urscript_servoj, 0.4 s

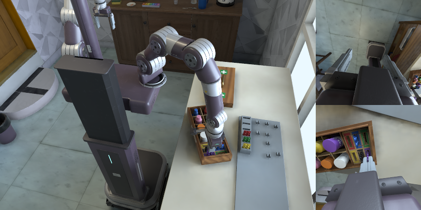R joints 119 36 38 91 2 16 -54, -114 -503 97, 1 0 -100, -92 -38 -2, 4. L joints 7 34 -6 97 0 55 -7, 492 244 338, 0 0 -100, 0 -100 0, 94. Torso joints 810. Base. Camera -760 -489 1045, 66 23 -72, 26 -96 -7
servoj([2.0852, 0.6256, 0.6644, 1.5819, 0.0422, 0.2797, -0.9467]) # right
rq_move(245) # right
servoj([0.1288, 0.5910, -0.0990, 1.6911, 0.0001, 0.9596, -0.1291]) # left
rq_move(0) # left
set_torso([0.810])
set_base([0.000, 0.000, 0.0000])

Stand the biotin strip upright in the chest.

servoj([2.0841, 0.6554, 0.6720, 1.5631, 0.0449, 0.2608, -0.9483]) # right
rq_move(239) # right
